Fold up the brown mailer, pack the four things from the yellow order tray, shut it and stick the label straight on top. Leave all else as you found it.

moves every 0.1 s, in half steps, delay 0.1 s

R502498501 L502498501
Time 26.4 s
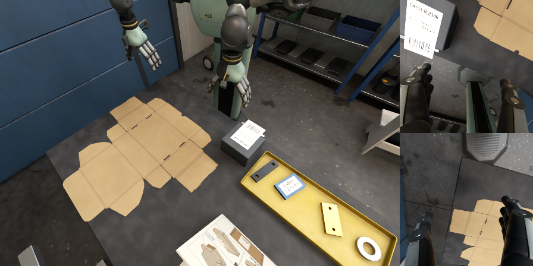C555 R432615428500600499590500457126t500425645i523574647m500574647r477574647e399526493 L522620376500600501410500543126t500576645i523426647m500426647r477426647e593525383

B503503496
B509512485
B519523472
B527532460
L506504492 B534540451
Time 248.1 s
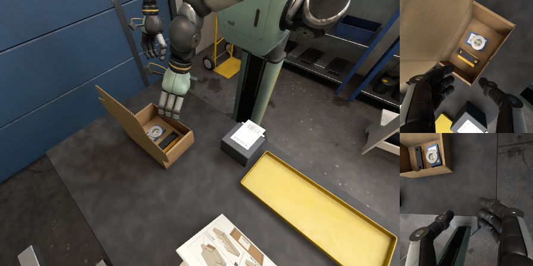C555 R449609428495595469426517565047t500467644i523531646m500532647r477531646e432538521 L474610351473596488520518596046t500533645i523469647m500469647r477469646e566513355

B509499518
B518497535
B526496549
B531496559
B532497561
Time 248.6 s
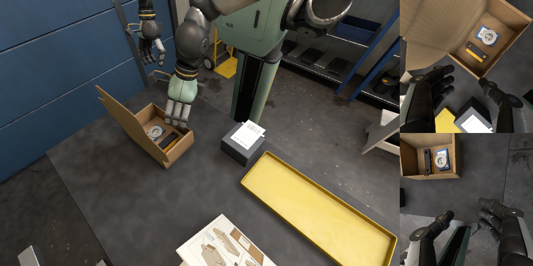C555 R448609414498595469420517557047t500467644i523531646m500532647r477531646e422538503 L480609339474595485511518598046t500533645i523469647m500469647r477469646e570514351

B529497556
B522497544
B513498527
hold
hold
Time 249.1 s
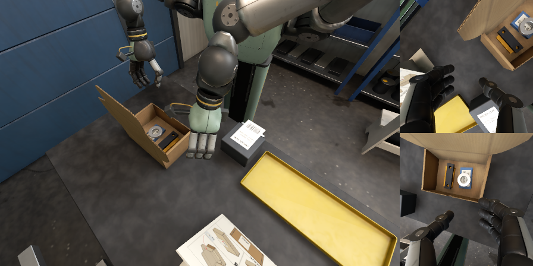C555 R450609384504595469411517543047t500467644i523531646m500532647r477531646e408538469 L494610316477596481494518598046t500533645i523469647m500469647r477469646e582513346

hold
hold
hold
hold
hold
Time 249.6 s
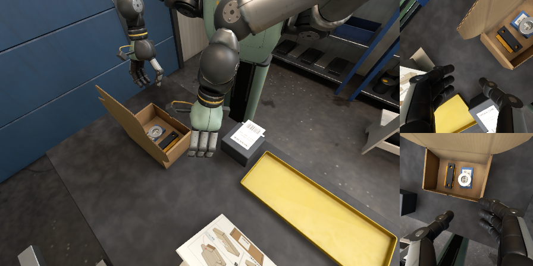C555 R450609384504595469411517542047t500467644i523531646m500532647r477531646e408538468 L495610317477596481493518598046t500533645i523469647m500469647r477469646e582514346

hold
hold
hold
R458498483503486510500 L463500482
R413498466505472519500 L425500463
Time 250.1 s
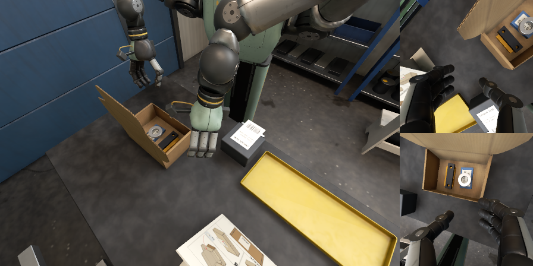C555 R450609384504595469411517542047t500467644i523531646m500532647r477531646e408538468 L495609317477595481493518598046t500533645i523469647m500469647r477469646e582513346

R395502463506468522500 L409502458
R397502464506466522500 L415500463
R400498467505466524500e504490478 L452496481
R403496466505468524500e507486475 L491494496
R404494465505468524500e506490469
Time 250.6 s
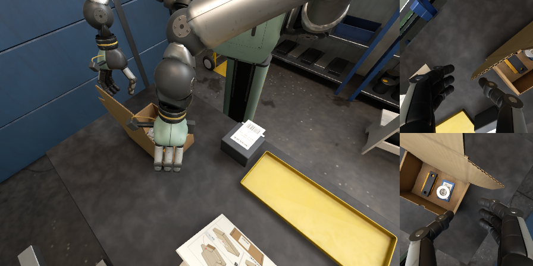C555 R422610374494596474401497514047t500467644i523531646m500532647r477531646e408538464 L474610308478596481493518598046t500533645i523469647m500469647r477469646e561520347

R408496465505468524500e504494468 L507498500
R440498477501480516500e503496480
R482500494
R500498503
R505496504
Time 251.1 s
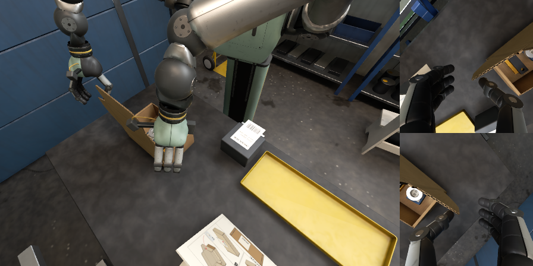C555 R403609368485596475402483493047t500467644i523531646m500532647r477531646e409536459 L474610307477596481493518598046t500533645i523469647m500469647r477469646e562520347

hold
hold
R504500498 L504500498
R504500498 L507500498
hold
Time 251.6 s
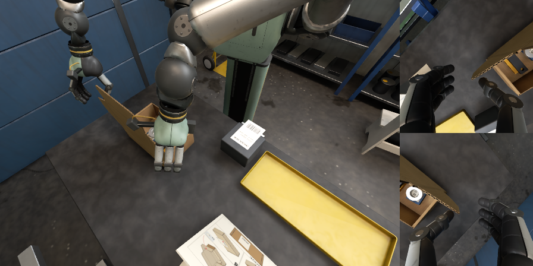C555 R403609368485595474402482493047t500467644i523531646m500532647r477531646e409536459 L475610307477595481493518598046t500533645i523469647m500469647r477469646e562520347

hold
hold
hold
R531498479498500503500 L477498523498500503500
R559498459496500505500 L455498543496500505500
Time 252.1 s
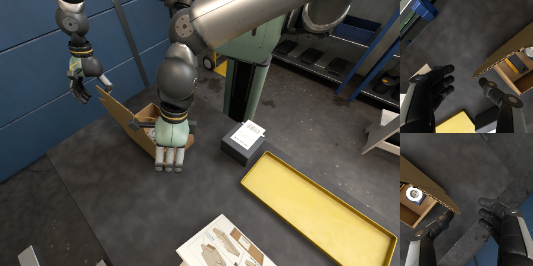C555 R403609368485595474402482493047t500467644i523531646m500532647r477531646e409536459 L475610307477595481493518598046t500533645i523469647m500469647r477469646e562520347

R561498456498500503500 L451500548
R551498463 L459498541499500502500
R535498474 L470498530
R522498487498504499500 L484496518499496502500
R515494496498528496500e510490480 L497496510503474502500
